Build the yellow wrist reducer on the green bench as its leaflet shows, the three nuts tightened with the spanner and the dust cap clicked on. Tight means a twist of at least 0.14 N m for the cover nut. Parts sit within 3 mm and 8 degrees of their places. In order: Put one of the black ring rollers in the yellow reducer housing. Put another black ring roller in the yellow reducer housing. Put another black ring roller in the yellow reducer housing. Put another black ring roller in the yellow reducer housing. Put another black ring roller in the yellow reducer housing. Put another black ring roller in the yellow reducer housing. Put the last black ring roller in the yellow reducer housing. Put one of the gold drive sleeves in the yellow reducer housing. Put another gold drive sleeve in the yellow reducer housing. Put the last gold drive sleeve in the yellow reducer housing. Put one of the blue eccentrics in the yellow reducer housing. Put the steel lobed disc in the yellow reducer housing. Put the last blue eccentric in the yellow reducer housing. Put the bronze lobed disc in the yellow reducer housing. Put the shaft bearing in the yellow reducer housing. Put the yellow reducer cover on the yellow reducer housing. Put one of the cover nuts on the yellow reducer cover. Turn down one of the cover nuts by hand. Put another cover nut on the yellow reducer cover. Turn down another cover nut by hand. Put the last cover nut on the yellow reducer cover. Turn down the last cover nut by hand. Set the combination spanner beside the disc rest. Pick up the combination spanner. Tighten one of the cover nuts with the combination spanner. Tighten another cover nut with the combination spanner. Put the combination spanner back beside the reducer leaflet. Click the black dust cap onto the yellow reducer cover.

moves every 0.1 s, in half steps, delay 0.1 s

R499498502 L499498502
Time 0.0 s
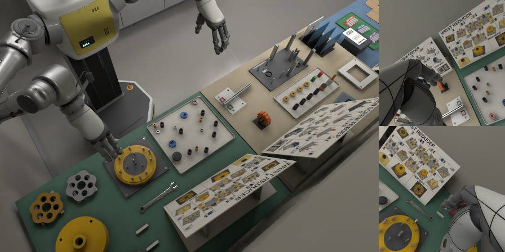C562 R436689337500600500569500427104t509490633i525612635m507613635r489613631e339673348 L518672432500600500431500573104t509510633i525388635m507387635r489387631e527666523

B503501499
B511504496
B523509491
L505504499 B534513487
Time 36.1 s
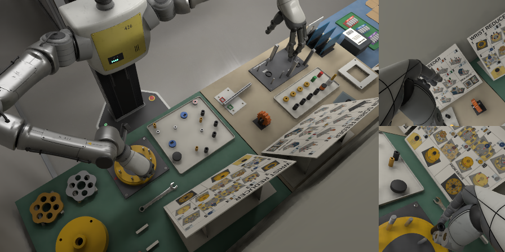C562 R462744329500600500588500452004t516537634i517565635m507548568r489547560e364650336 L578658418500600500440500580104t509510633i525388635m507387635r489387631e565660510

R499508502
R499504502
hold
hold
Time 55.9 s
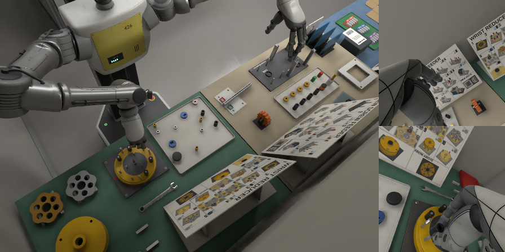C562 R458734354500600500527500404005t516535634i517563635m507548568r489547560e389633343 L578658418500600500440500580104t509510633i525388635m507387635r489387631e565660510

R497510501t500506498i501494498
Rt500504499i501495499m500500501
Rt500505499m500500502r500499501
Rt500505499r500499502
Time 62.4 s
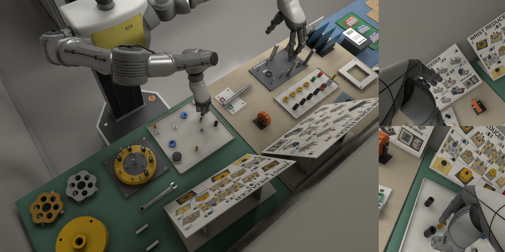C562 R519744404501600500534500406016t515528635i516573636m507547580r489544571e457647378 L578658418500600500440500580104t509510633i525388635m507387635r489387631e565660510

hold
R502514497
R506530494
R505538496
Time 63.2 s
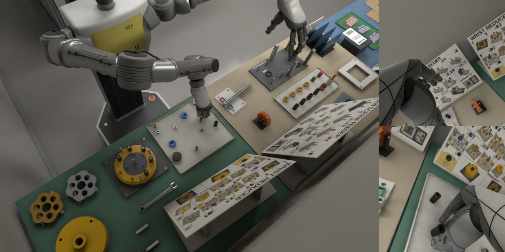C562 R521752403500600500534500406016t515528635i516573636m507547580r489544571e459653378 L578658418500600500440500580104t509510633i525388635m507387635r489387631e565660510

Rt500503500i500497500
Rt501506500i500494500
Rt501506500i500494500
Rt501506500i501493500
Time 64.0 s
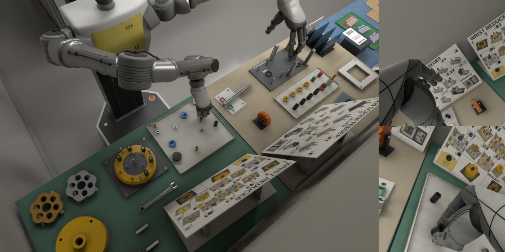C562 R521752403500600500534500406006t516534635i517565637m507547580r489544571e459653379 L578658418500600500440500580104t509510633i525388635m507387635r489387631e565660510

R497496501t502517494i503486494m500500496
R497478501t501516495r500500497
R496456500t501515495i502485495m500500497r500500497
R494428499t501514496m500500497r500500497
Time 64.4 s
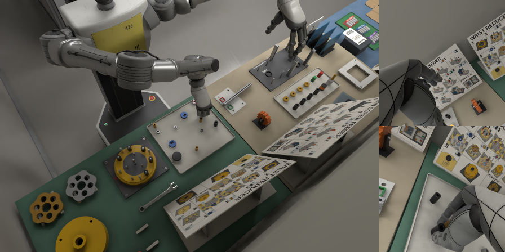C562 R521750403500600500534500406004t516536634i518564635m507547577r489544568e459652378 L578658418500600500440500580104t509510633i525388635m507387635r489387631e565660510

R488410493t502514496m500500497r500500497
R469414474t501515495m500500497r500501497
R445434455500502500500t501515495m500500497r500501497
R427464439t501515495m500500497r500501497
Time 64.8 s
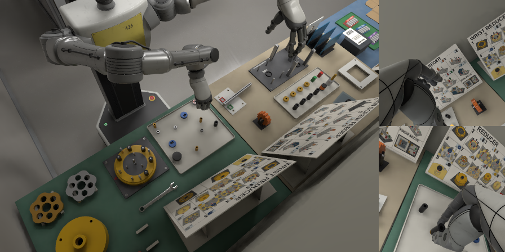C562 R517733399501600500534500406004t516536634i517564635m507548572r489544564e448639373 L578658418500600500440500580104t509510633i525388635m507387635r489387631e565660510

R419486430502504501500t501515495m500500497
R415498428501504503500t501515495m500500497r500501498
R415500428499504502500t501515496m500501498e427484447
R414500429t501515496r499502499e423488449
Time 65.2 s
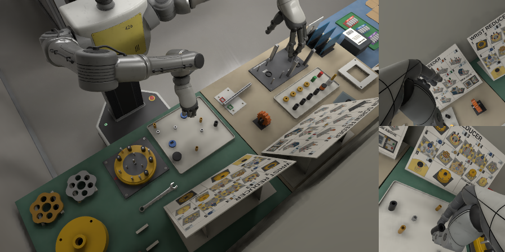C562 R503730387501600500532500405004t516536634i517564636m507548569r489545561e437635363 L578658418500600500440500580104t509510633i525388635m507387635r489387631e565660510

R414500429499504502500t501515495m500501499e418490450
R415500428t501515495e414494453
R415500428501504503500t501515495e409496457
R415500428
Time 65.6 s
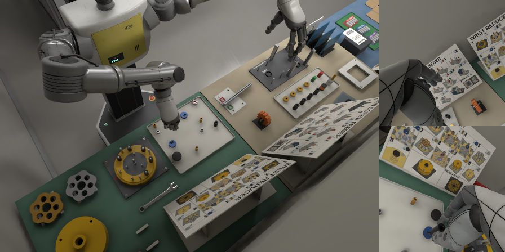C562 R485730372501600500530500405004t516536634i517564636m507549568r488547560e419632353 L578658418500600500440500580104t509510633i525388635m507387635r489387631e565660510

R414498429499504502500
R414498429
R416498430500504500500
R415500428e393506484
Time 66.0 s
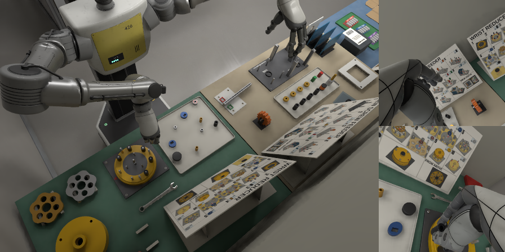C562 R466730355500600500528500404005t516536634i517564636m507549568r488547560e391633343 L578658418500600500440500580104t509510633i525388635m507387635r489387631e565660510

R417498429500504500500
R416498430
R416500430499504502500
R421506434
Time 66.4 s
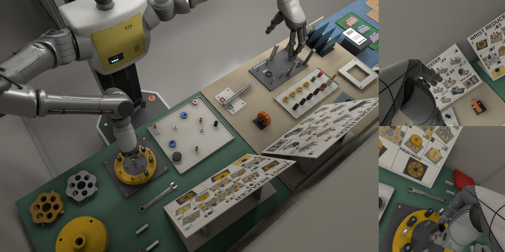C562 R449730340500600501526501403005t516536634i517564636m507549568r488547560e367635342 L578658418500600500440500580104t509510633i525388635m507387635r489387631e565660510

R432512442e423520507
R455528463498502499500e462518501
R479534485
R494526499
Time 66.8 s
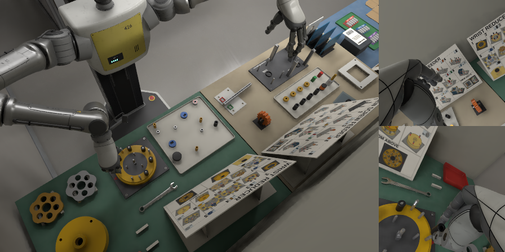C562 R437734329500600500525500403005t516536634i517564636m507549568r488547560e356639343 L578658418500600500440500580104t509510633i525388635m507387635r489387631e565660510

hold
hold
hold
hold
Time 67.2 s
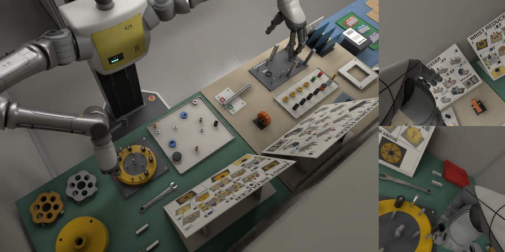C562 R437737329500600500524500403005t516536634i517564636m507549568r488547560e357640342 L578658418500600500440500580104t509510633i525388635m507387635r489387631e565660510

hold
R499500502
R500504504
R500508504
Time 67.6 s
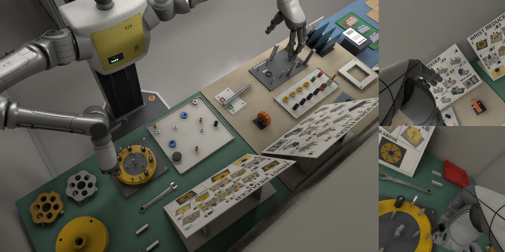C562 R437737329500600500524500403005t516536634i517564636m507549568r488547560e357640342 L578658418500600500440500580104t509510633i525388635m507387635r489387631e565660510

R498510503
R497510501
R497510501
R499510502
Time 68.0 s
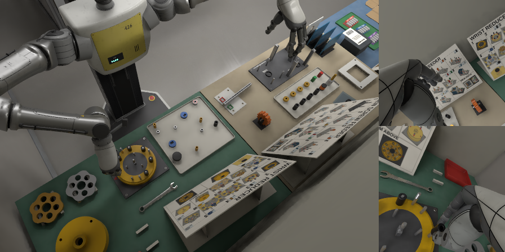C562 R437739329500600500524500403005t516536634i517564636m507549568r488547560e358641341 L578658418500600500440500580104t509510633i525388635m507387635r489387631e565660510

R499510502
R499510502
R497510501
R499510502
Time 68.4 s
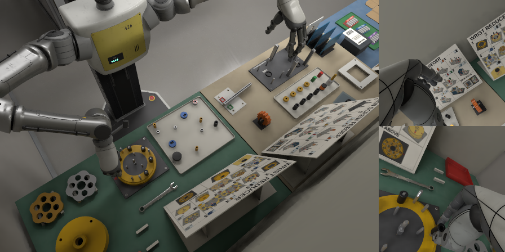C562 R437742329500600500524500403005t516536634i517564636m507549568r488547560e359642341 L578658418500600500440500580104t509510633i525388635m507387635r489387631e565660510

R499510502
R499510502
R499510502
R499508502
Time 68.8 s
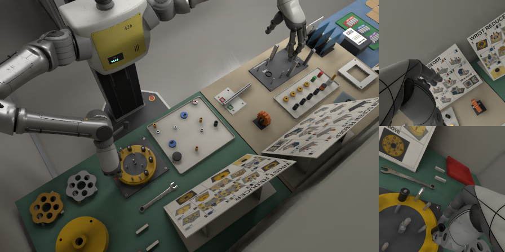C562 R437744329500600500524500403005t516536634i517564636m507549568r488547560e361643340 L578658418500600500440500580104t509510633i525388635m507387635r489387631e565660510

hold
hold
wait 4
R498496503
hold
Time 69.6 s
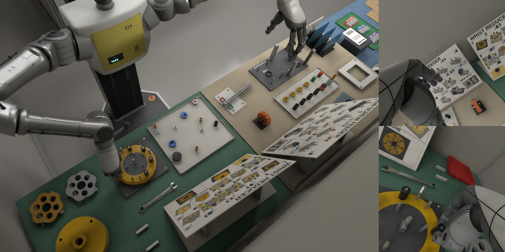C562 R437745330500600500524500403005t516536634i517564636m507549568r488547560e361644339 L578658418500600500440500580104t509510633i525388635m507387635r489387631e565660510

R499498502
hold
Rt501511497i502489497
Rt500504499i500496499
Rt500499500i500500499
Ri500500499
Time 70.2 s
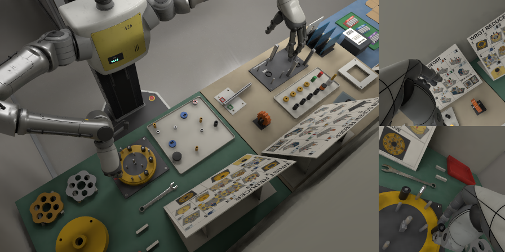C562 R437745330500600500524500403006t516535634i517566636m507549568r488547560e361644339 L578658418500600500440500580104t509510633i525388635m507387635r489387631e565660510

Rt500499500i500501500
hold
Rt500497500i500503500
Rt500496500i500503500
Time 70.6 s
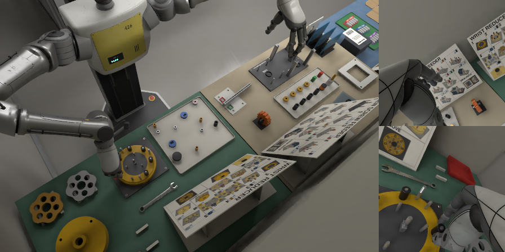C562 R437745330500600500524500403009t516533634i517567636m507549568r488547560e361644339 L578658418500600500440500580104t509510633i525388635m507387635r489387631e565660510

Rt500497500m500500501r500499501
Rt500499500m500499505r500498505
R499496502m500497506r500499505
R499478502m500499505r501499506
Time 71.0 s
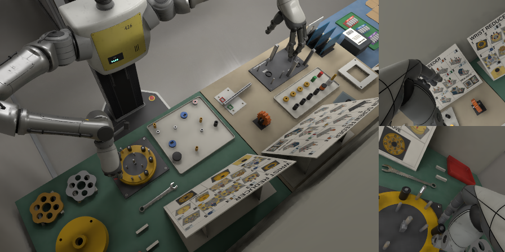C562 R437745330500600500524500403012t515531634i517570636m507548571r489545563e361644339 L578658418500600500440500580104t509510633i525388635m507387635r489387631e565660510

R501456503i500501500r501499506
R513434510t500497500i500503500m500500502e494466517
R531426521m500500502r500499503
R561448539m500500502r500499502
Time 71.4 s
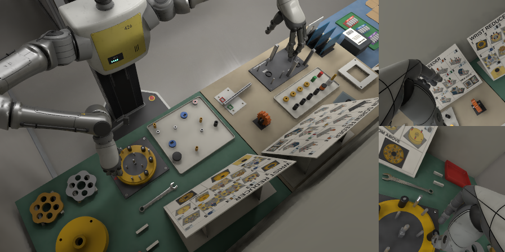C562 R440733332501600500524500403015t515529634i517572636m507547575r489544570e360638343 L578658418500600500440500580104t509510633i525388635m507387635r489387631e565660510

R583478552502498501500i499501500m500500502
R593498559m500500502e622484495
R595500560500498500500m499500502
R594498561500498500500m499500502
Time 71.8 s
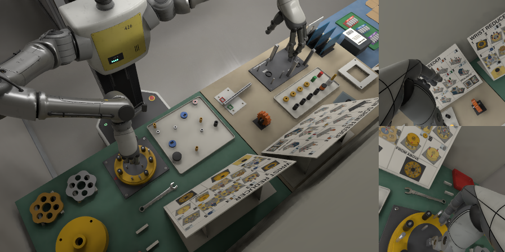C562 R456731341500600500525500403016t515528634i516574636m507547577r489543571e376634342 L578658418500600500440500580104t509510633i525388635m507387635r489387631e565660510

R592498560m500500502
R590500559m500500502
R591500558501498498500e608504526
R591498558
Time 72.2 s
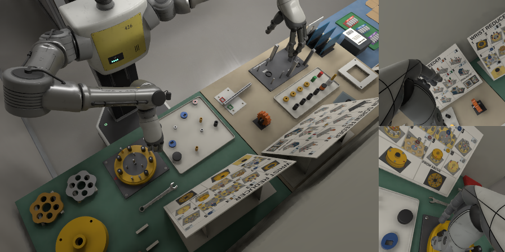C562 R476731354499600500526501403016t515528634i516574636m507546579r489543571e401634345 L578658418500600500440500580104t509510633i525388635m507387635r489387631e565660510

R592498560
R592498560498498499500
R591498558
R591498558501496498500
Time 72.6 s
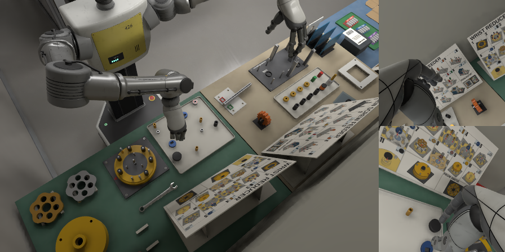C562 R496731367499600500527500404016t515528634i516574636m507546580r489543571e423635352 L578658418500600500440500580104t509510633i525388635m507387635r489387631e565660510

R591498558
R591498558e581522556
R591500558499498497500
R587502557
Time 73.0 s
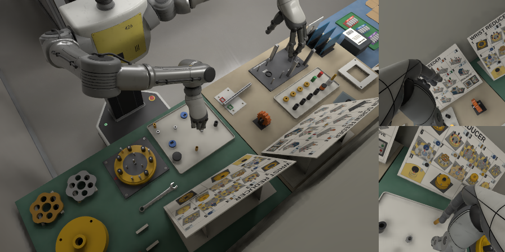C562 R519731380498600500528501404016t515528634i516574636m507546580r489543571e444641366 L578658418500600500440500580104t509510633i525388635m507387635r489387631e565660510

R581510551499498497500
R562532540
R542552528
R521558512
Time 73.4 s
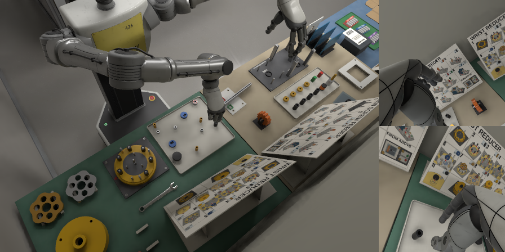C562 R532735389498600500529501404016t515528634i516574636m507546580r489543571e454647375 L578658418500600500440500580104t509510633i525388635m507387635r489387631e565660510

R505550503
R498528499
R496508500
hold
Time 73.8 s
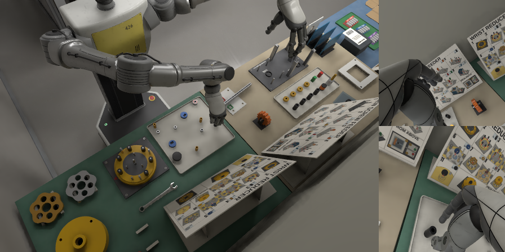C562 R534744390499600500529500404016t515528634i516574636m507546580r489543571e459654377 L578658418500600500440500580104t509510633i525388635m507387635r489387631e565660510

hold
hold
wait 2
R497498498
hold
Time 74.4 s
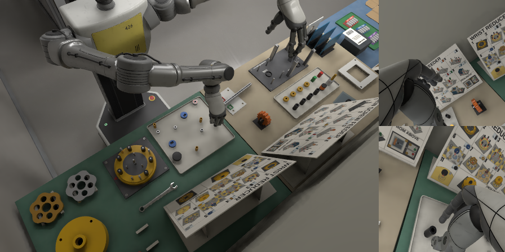C562 R534744390499600500529500404016t515528634i516574636m507546580r489543571e459654377 L578658418500600500440500580104t509510633i525388635m507387635r489387631e565660510

hold
hold
R501512498
R505528499
R504536498
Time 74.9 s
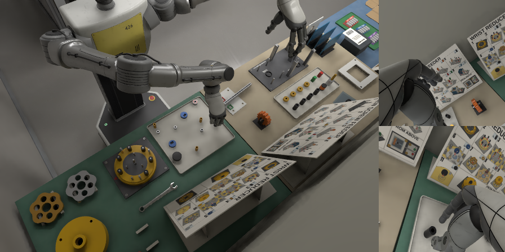C562 R534745390500600500529500404016t515528634i516574636m507546580r489543571e459654377 L578658418500600500440500580104t509510633i525388635m507387635r489387631e565660510

R500532500
R497518501499500497500
hold
R497498501
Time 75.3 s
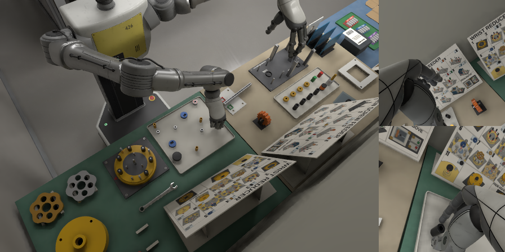C562 R535752389500600500529500404016t515528634i516574636m507546580r489543571e461659377 L578658418500600500440500580104t509510633i525388635m507387635r489387631e565660510

Rt500502500i500496500
Rt501505500i501493500
Rt501505500i501493500
Rt501505500i501493500
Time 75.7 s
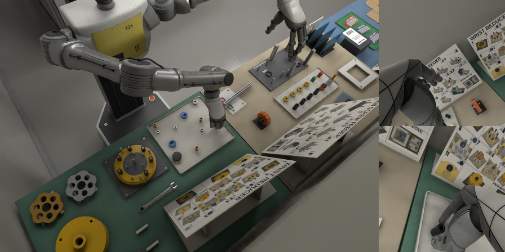C562 R535752389500600500529500404012t515530634i516570636m507547580r489543571e461659377 L578658418500600500440500580104t509510633i525388635m507387635r489387631e565660510

Rt500504500i500493500
Rt500504500i500493499
Rt500503499i500495498
Rt501509497i502491496m500500498r500500498
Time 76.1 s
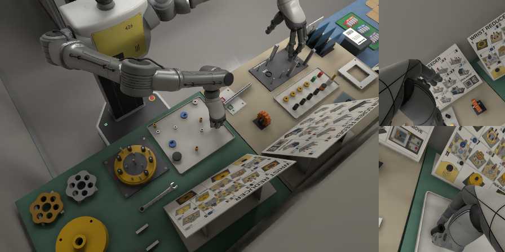C562 R535752389500600500529500404006t516534635i517564637m507547580r489543571e461659377 L578658418500600500440500580104t509510633i525388635m507387635r489387631e565660510

Rt501515495i502487495m500500496r500500497
Rt501516495i502486495r500500497
R497494501t501515495m500500497r500500497
R497478501t501514495m500500497r500500497
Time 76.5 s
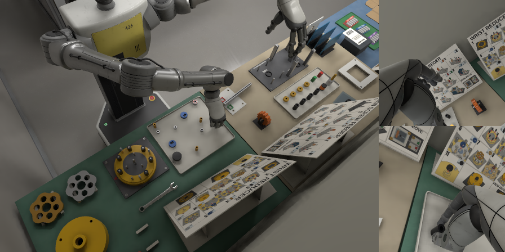C562 R535752389500600500529500404004t516535634i517563635m507547577r489543569e461659377 L578658418500600500440500580104t509510633i525388635m507387635r489387631e565660510

R496456500t501514496m500500497r500500497
R494430499t501514496m500500497r500500497
R490414494t501514496m500500497r500501497
R469416479t501514496m500500497r500501497
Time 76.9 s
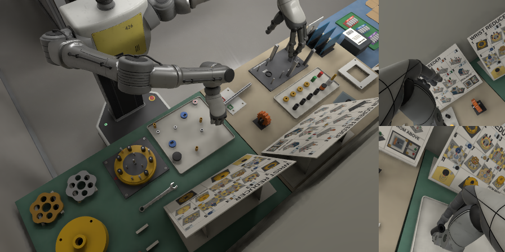C562 R535744389501600500529500404004t516535634i517563635m507547573r489543565e459654377 L578658418500600500440500580104t509510633i525388635m507387635r489387631e565660510

R445432460t501514496m500500497
R427460447502502501500t501514496m500500497r500501498
R418484439t501514496m500501498
R414498434501504503500t501514496m500501498r500501499
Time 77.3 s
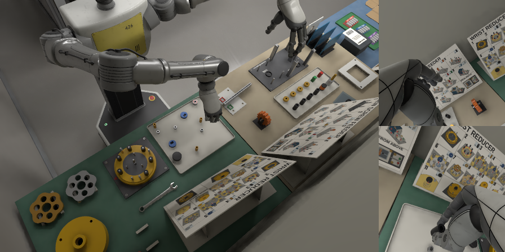C562 R526730382501600500529500404004t516535634i517563635m507547570r489545562e448643369 L578658418500600500440500580104t509510633i525388635m507387635r489387631e565660510

R412500433t501514496r499502499
R411498435499504502500t501514496
R411498435t501514496e425484454
R413500436t500514496e423486458
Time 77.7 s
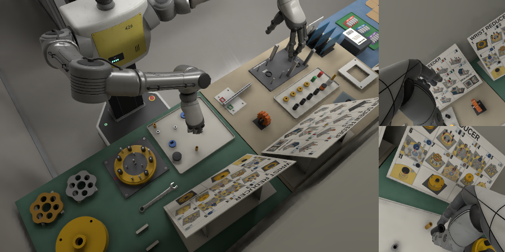C562 R508730368501600500527500404005t516535634i517563635m507548568r489547560e432639357 L578658418500600500440500580104t509510633i525388635m507387635r489387631e565660510

R413500436502502501500t500514496e420492459
R413500436502504501500t500514496
R413500436499504502500t500514496
R411500435499504502500t500514496
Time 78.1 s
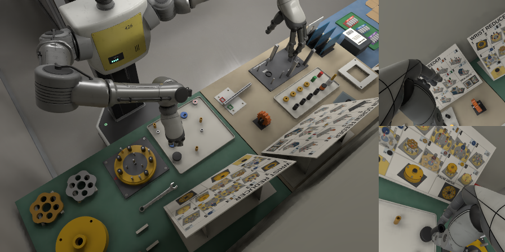C562 R488730352501600500525500403005t516535634i517563635m507548568r488547560e410635346 L578658418500600500440500580104t509510633i525388635m507387635r489387631e565660510

R413498436t500514496
R413498436500504500500t500514496
R413498436t500514496e408502486
R413498436t500514496
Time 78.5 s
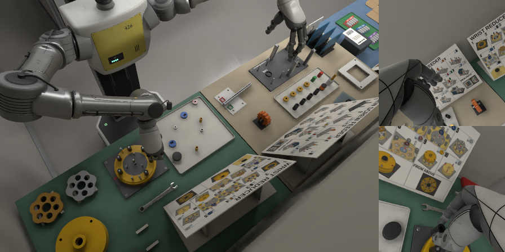C562 R473730340501600500523500403005t516535634i517563635m507548568r488547560e394636342 L578658418500600500440500580104t509510633i525388635m507387635r489387631e565660510

R414498437499502502500t500514495
R420506440499504502500t500514495
R431516449t500514496
R454530468500502500500t500514496
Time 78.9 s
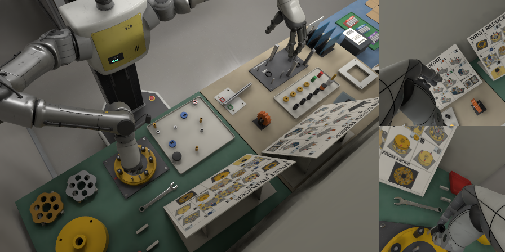C562 R455730327500600500522500402005t516535634i517563635m507548568r488547560e374637340 L578658418500600500440500580104t509510633i525388635m507387635r489387631e565660510

R480536486t500514496
R497524498t500514496
Rt500514496
Rt500514496
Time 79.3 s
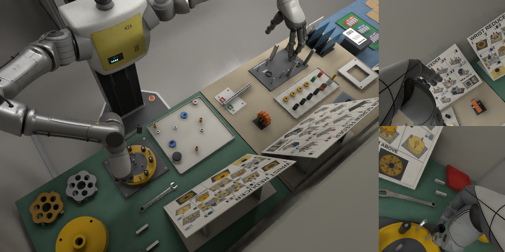C562 R450737322500600500521500402005t516535634i517563635m507548568r488547560e369641339 L578658418500600500440500580104t509510633i525388635m507387635r489387631e565660510

Rt500514496
Rt500514496
Rt500514496
Rt500514496
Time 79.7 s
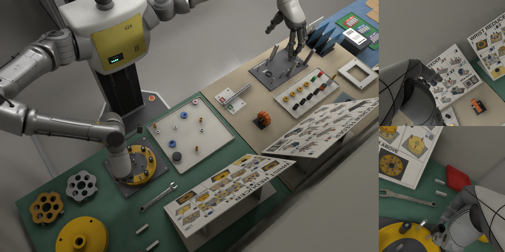C562 R450737322500600500521500402005t516535634i517563635m507548568r488547560e369641339 L578658418500600500440500580104t509510633i525388635m507387635r489387631e565660510

R499500502t500514496
Rt500514496
Rt500514496
Rt500514495
Rt500514495
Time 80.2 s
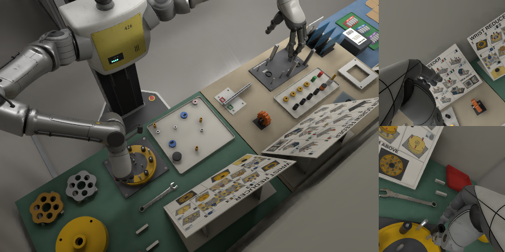C562 R450737322500600500521500402005t516535634i517563635m507548568r488547560e370641339 L578658418500600500440500580104t509510633i525388635m507387635r489387631e565660510

R496500502t500514496
R496504502t500514496
R496508502t500514496
R498510503t500514496e513502498
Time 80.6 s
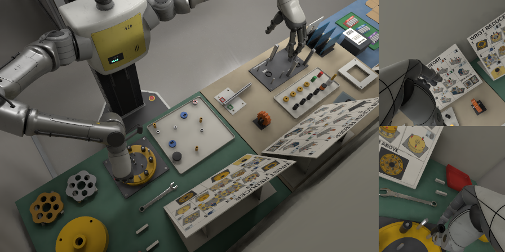C562 R450738323500600500521500402005t516535634i517563635m507548568r488547560e370642339 L578658418500600500440500580104t509510633i525388635m507387635r489387631e565660510

R499510502t499514496
R499510502t499514496
R497510501t499514496
R496510502t499514496
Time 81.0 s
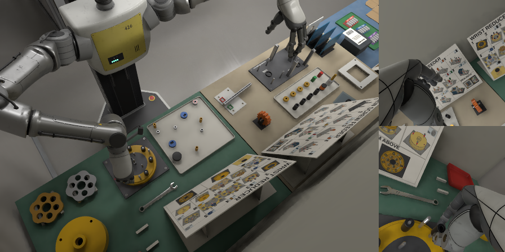C562 R450740323500600500521500402005t516535634i517563635m507548568r488547560e371642339 L578658418500600500440500580104t509510633i525388635m507387635r489387631e565660510

R497510501t499514496
R499510502t499514496
R499510502t499514495
R499510502t499514495
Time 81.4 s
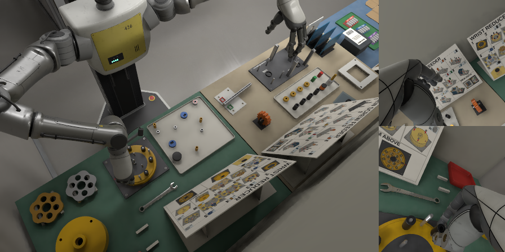C562 R450743323500600500521500402005t516535634i517563635m507548568r488547560e372643338 L578658418500600500440500580104t509510633i525388635m507387635r489387631e565660510

R499510502t499514496
R498510503t499514496
R498506503t499514496
Rt499514496
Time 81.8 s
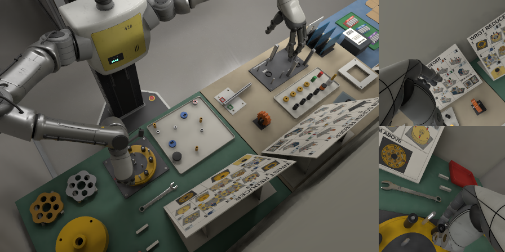C562 R450745323500600500521500402005t516535634i517563635m507548568r488547560e373645337 L578658418500600500440500580104t509510633i525388635m507387635r489387631e565660510

R499500502t499514496
Rt499514496
Rt499514496
Rt499507498i501493498
Rt500500499i500499500
Rt500499500i500501500
hold
Rt500499500i500501499
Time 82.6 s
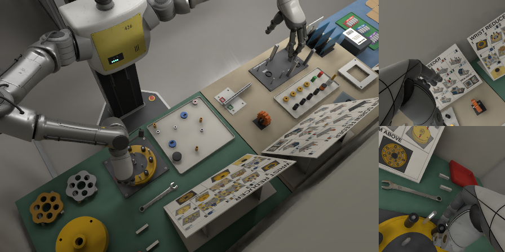C562 R450745323500600500521500402007t516533634i517565636m507548568r488547560e373645337 L578658418500600500440500580104t509510633i525388635m507387635r489387631e565660510

R497498501
Rt499497500i499503500
hold
R497488501t500499500i500503500m500500502r500499502
